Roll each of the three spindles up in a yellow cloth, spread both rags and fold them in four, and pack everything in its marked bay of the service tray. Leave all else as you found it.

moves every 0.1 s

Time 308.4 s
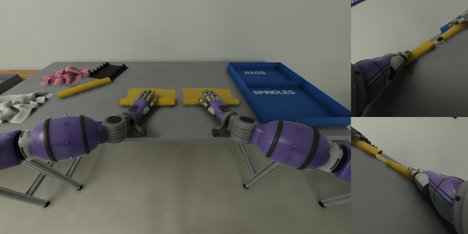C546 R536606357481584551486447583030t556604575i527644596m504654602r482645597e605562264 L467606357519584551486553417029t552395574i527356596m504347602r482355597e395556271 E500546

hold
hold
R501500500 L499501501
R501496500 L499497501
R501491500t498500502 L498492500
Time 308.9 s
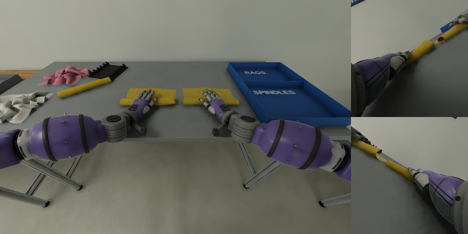C546 R536605356482584550486447584030t555603576i527644596m504654602r482645597e605562264 L467605356518584550486553416029t551396576i527356596m504347602r482355597e395555271 E500546

R500487499 L499488499
R500488496t500501498 L500488495t501499500
R500492491t502501498 L500492490t503499498
R500496488 L500496486t505500498
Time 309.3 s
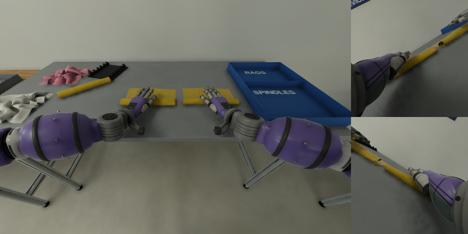C546 R537601354482585550486447584030t556604575i527644596m504654602r482645597e607559263 L466601353518585550486553416029t552396576i527356596m504347602r482355597e393553270 E500546

R500498485t501500499 L500498485t504500498
R500500485t497502499 L500499484
R500500485t495502500 L500500484e495498494
R499501486 L500501485t501500500e495498495
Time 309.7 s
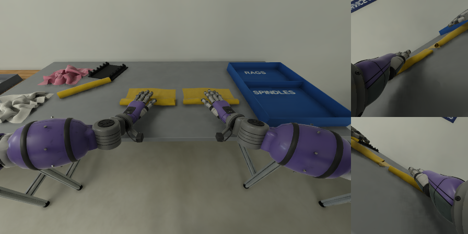C546 R536601347482585550486447584028t553605574i527644596m504654602r482645597e609559260 L466601347518584550486553416029t556396574i527356596m504347602r482355597e391553267 E500546

R500503487t498500500 L499503487e496500495
R501508491t501500500 L499508490t499500500
R500512494t503499500 L500512494t497499500
R499512497t503499500e499503499 L501512497
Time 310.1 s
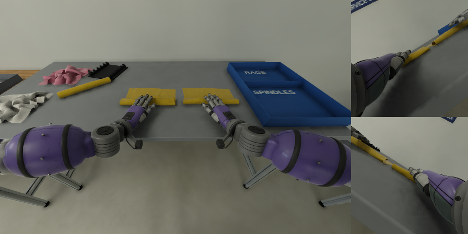C546 R537604344482585550486447584029t554604575i527644596m504654602r482645597e610560257 L466604343518585550486553416029t555396574i527356596m504347602r482355597e389554265 E500546

R500509498e499500501 L501509498t499500500
R500505500e499501501 L500505499t501501500
hold
Rm500499501r500498502 Lt501500500r500502503
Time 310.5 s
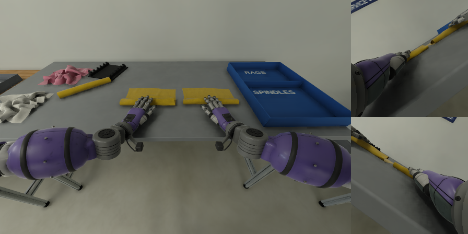C546 R537606344482584551486447583030t555604574i527644596m504654601r482647595e610561258 L466605343518584551486553417030t555396574i527356596m504346601r482354595e390555265 E500546

Rr500497503
L500502500
Rm500498501r500497504 Lr500503504
Rr500497504 Lm500502502r500504504
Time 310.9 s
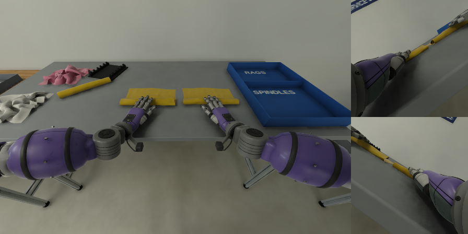C546 R537605344482584551486447583029t555604574i527644596m504654601r482646596e610561258 L466605343518584551486553417030t555396574i527356596m504346601r482353595e390555265 E500546

Lr500504505
Rm500499502r500496504 Lr500503503
Lr500504505
Rr500496504 Lr501505505
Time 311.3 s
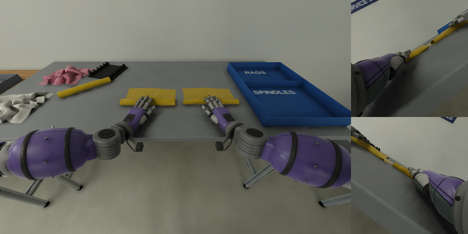C546 R537605344482584551486446583029t555604574i527644596m504653602r483646596e610561258 L466605343518584551486554417029t555396574i527356596m504346601r482354596e390555265 E500546

Rr500496505 Lm501502502
Rm501499501 Lr501505505
Lr500505505
Rr500495505 Lm500501502r500505506
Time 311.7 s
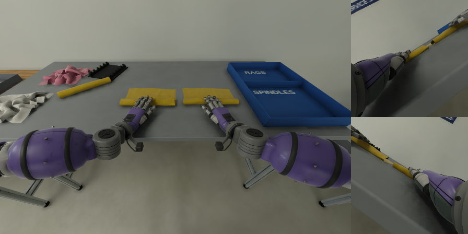C546 R537605344482584551486446583029t555604574i527644596m505653602r483646597e610561258 L466605343518584551486554417029t555396574i527356596m505347602r483355596e390555265 E500546

hold
Rm500499501
Rr499495505 Lr500506506
hold
Lr500506506
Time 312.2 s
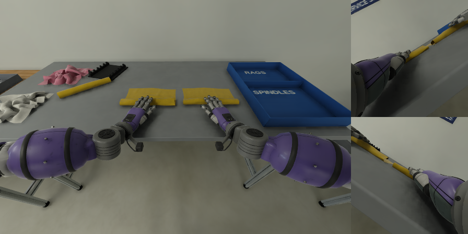C546 R537605344482584551486446583029t555604574i527644596m504653602r482645597e610561258 L466605343518584551486554417029t555396574i527356596m505347603r482355597e390556265 E500546

hold
Rr500495506 Lr500506507
hold
Rm500500501
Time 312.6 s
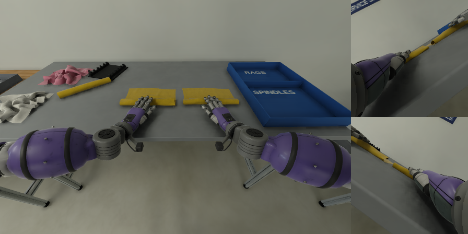C546 R537605344482584551486446583029t555604574i527644596m504653602r482645597e610561258 L466605343518584551486554417029t555396574i527356596m505347603r482355597e390556265 E500546

Lm500501500r501506507
Rm500501500
hold
R500502502 L500503502
